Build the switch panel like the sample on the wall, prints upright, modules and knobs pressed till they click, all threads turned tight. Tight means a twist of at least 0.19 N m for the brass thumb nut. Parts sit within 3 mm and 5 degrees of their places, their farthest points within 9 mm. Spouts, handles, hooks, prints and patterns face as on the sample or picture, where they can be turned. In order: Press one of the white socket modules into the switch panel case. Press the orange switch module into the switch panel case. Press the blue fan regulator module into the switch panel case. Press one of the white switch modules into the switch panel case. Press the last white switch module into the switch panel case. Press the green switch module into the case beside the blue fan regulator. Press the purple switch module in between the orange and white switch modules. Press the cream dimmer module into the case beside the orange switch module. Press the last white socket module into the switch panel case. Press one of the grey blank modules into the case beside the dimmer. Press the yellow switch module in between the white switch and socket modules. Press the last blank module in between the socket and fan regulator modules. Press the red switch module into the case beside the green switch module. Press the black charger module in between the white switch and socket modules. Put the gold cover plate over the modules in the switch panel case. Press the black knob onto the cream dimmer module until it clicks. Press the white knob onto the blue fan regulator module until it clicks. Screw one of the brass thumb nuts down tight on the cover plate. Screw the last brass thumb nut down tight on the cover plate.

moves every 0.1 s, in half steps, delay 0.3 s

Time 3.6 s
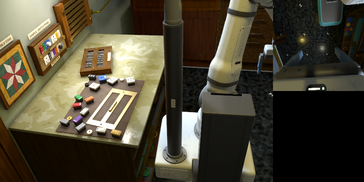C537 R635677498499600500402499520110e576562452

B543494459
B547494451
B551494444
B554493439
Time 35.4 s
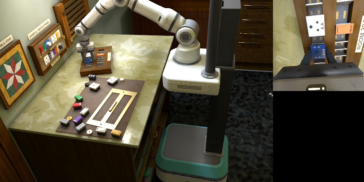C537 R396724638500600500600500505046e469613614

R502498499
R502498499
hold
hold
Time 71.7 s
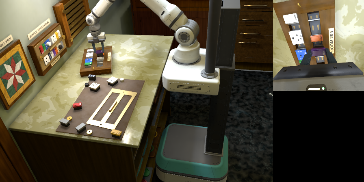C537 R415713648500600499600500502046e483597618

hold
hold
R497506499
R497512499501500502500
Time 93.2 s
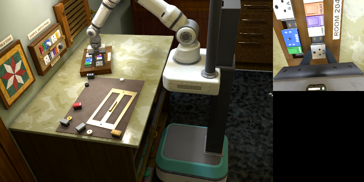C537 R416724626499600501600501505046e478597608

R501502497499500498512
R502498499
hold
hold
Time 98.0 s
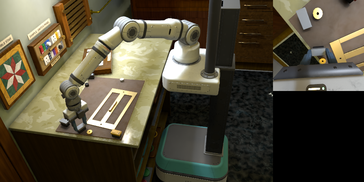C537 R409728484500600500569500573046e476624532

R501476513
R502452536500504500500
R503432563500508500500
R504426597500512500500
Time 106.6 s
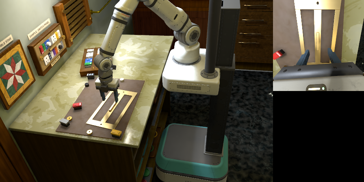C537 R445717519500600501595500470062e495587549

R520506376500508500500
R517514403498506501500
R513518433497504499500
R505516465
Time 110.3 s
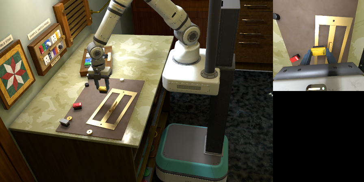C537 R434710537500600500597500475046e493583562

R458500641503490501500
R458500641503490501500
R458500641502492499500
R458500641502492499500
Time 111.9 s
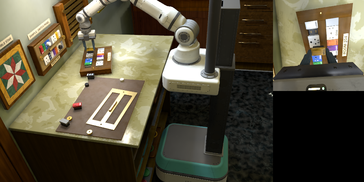C537 R398710656500600499600500502046e475607621

R495508512
R498504501
hold
hold
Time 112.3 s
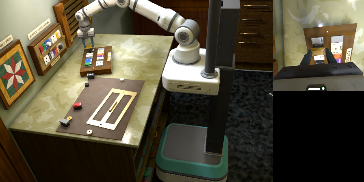C537 R395713668500600500600500505046e472619629

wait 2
R500506500
R500514500497498499500
R500522500
R500524500
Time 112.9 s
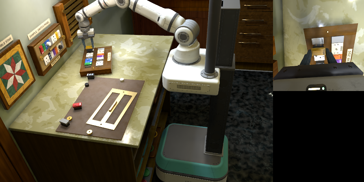C537 R394714668500600501600500505046e472620629

R501522497
R501520497
R502522499
R500524500
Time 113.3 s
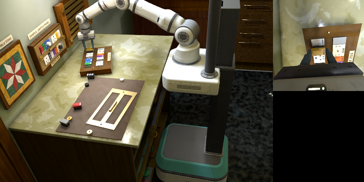C537 R394718668500600499600500506046e471622629

R500526500
R500534500
R500538500
R502540499
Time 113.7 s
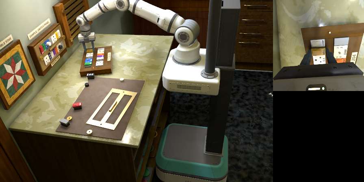C537 R394721668500600500600500506046e470624630

R500544500
R500540500
hold
hold
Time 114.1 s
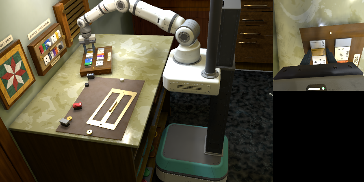C537 R394724668499600500600501506046e470626630

R500520500
R500502500501500497512
R502498499
hold
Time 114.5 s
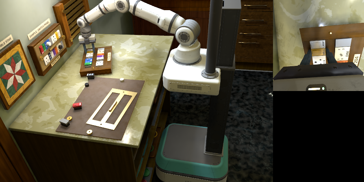C537 R394724668499600499600501506046e469627630

hold
R500496500
R500490496
R500480488500502500500
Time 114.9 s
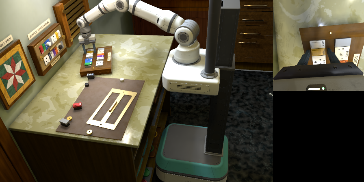C537 R394724668500600499600500506058e470626630

R499470466500504500500
R497466442500506500500
R494474409500508500500
R493488382500510500504
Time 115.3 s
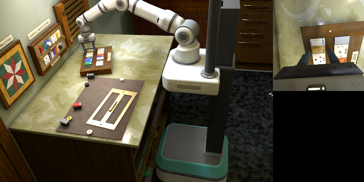C537 R394722667500600499600500505058e470624629

R493498366500512500500
R492498360500514500500
R493498357498514501500
R493498357498514501500
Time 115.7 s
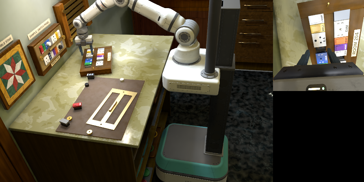C537 R393717646500600500600500498062e470615620

R492500360500514500500
R492500360500514500500
R492500360499512498500
R491498358497512499500
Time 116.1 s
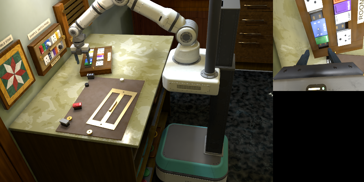C537 R392717620500600500599500489062e469608605

R491498358498514501500
R491498358498514501500
R492498360500514500500
R492500360500512500500
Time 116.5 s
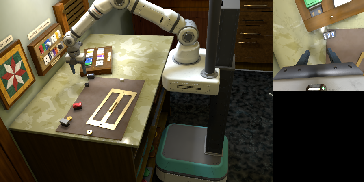C537 R390717587500600500598500479062e468606589

R494500359500512500500
R494498359498514501500
R491498358498514501500
R492500360498514501500
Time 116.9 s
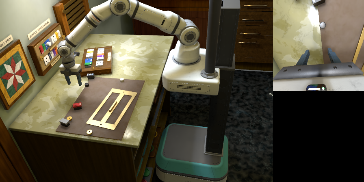C537 R389717558500600500595500470062e468609574

R491500358500514500500
R492500360500514500500
R492504369497512499500
R494508384498510501500
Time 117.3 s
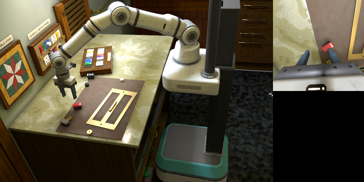C537 R388717529500600500592500460062e467616559

R495512411498508501500
R497516437498506501500
R497516467
R498510488
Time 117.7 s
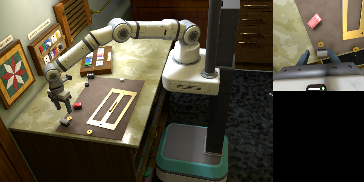C537 R386718503500600500588500452062e466630545

R498502497500500500500
hold
hold
R500500500
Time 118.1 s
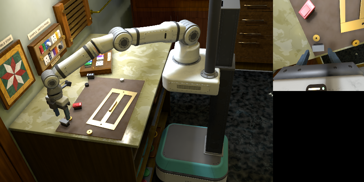C537 R386720496500600499587500451062e466639540

hold
R500506500
R500514500
R500526500
R500532500
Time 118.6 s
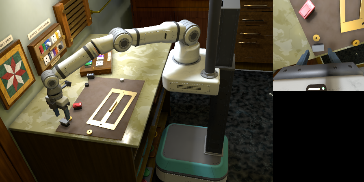C537 R386720496500600500587500451062e466640540

R500530500
R500520500500502500460
R500508500500502500460
R500502500500500500460
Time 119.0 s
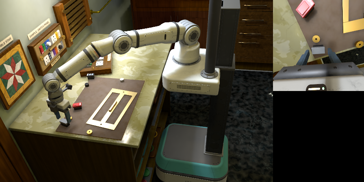C537 R386726496500600500587500451062e465643540

hold
hold
hold
R500500500500500500460
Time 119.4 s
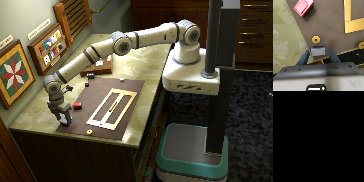C537 R386728496500600500587500450062e465645540

R500500500500500500460
R500500500500500500490
R500500500500500500490
R501498502500500500490
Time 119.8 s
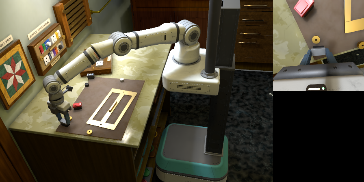C537 R386728496500600500587500450046e465645540

R501490502
R501476506
R503452521500498500500
R505434545500494500500
R507428577500492500500
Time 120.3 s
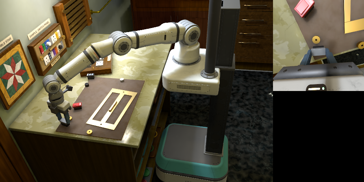C537 R386727496500600500587500450046e465644540

R509436605500490500500
R509458626502486499500
R511480636502484499500
R512494638502484499500
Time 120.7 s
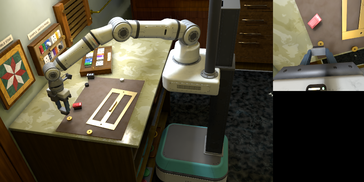C537 R386716505500600500588500453046e466629545

R511498641500486500500
R511498641500486500500
R511500641502486499500
R513500640502484499500
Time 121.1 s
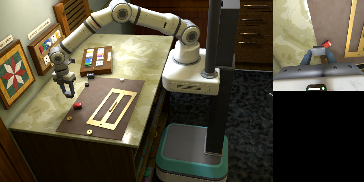C537 R388710536500600500593500464046e469612559

R513500640502484499500
R511498641500484500500
R510498639500486500500
R510500639500486500500
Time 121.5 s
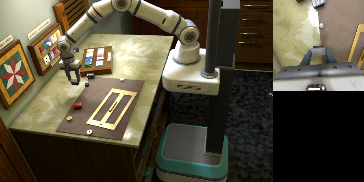C537 R390710565500600500597500474046e470605574

R513500640502486499500
R511500641503484501500
R511498641503484501500
R513500640500486500500
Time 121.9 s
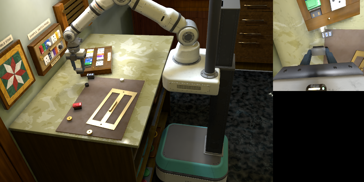C537 R392710594500600499599500485046e471602589

R512500638500486500500
R509504630500486500500
R509508617502488499500
R506514588502490499500
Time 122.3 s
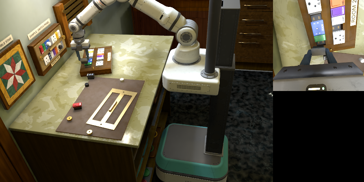C537 R394710620500600499600500494046e472603604

R504516560
R503514530501496502500
R502508512
R502504503
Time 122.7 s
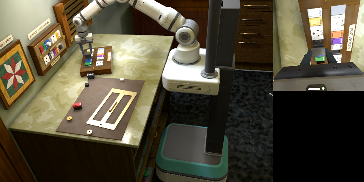C537 R396712645501600499600500504046e473608616

hold
hold
hold
R499504498
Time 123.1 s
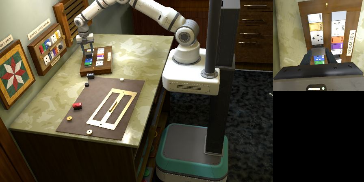C537 R396714648500600500600500505046e472610619

R499512498
R497520499
R498520501502500499500
R500520500
R500520500
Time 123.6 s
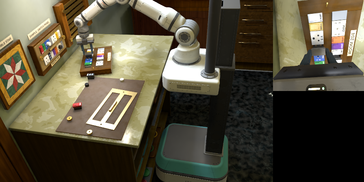C537 R396715648500600500600500505046e472611619

R502522499
R500524500
R500524500
R500530500
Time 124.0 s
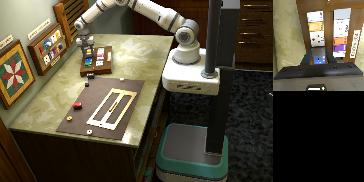C537 R396719648500600500600500505046e471613619

R500540500
R502542499
R502538499
R502542499
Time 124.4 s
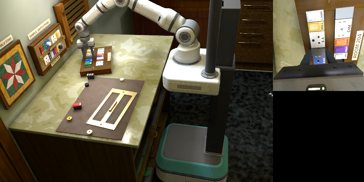C537 R395723648500600501600500505046e470615619

hold
hold
R502520499
R502504499501500497512
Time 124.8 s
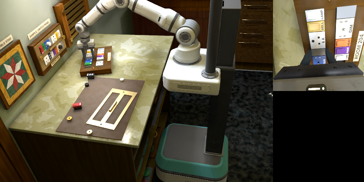C537 R395724648500600500600500505046e469617620

R502500499
hold
R500496500
R500496500
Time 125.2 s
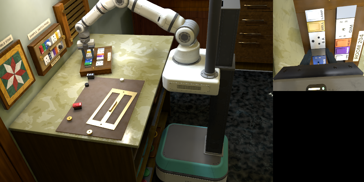C537 R395724648500600500600500505046e470616620

R500490496
R500482488
R501474469
R500472447
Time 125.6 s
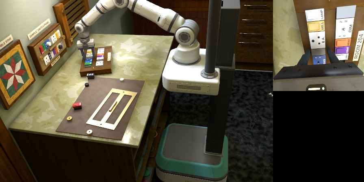C537 R395724648501600500600499505058e469616620

R497478414500498500500
R500490390500498500504
R500498374498498501500
R500500367498496501500
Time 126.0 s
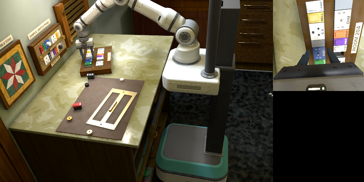C537 R395719640501600500600499505058e470612616

R499500365
R498500363500498500500
R498500363500498500500
R501500364500496500500
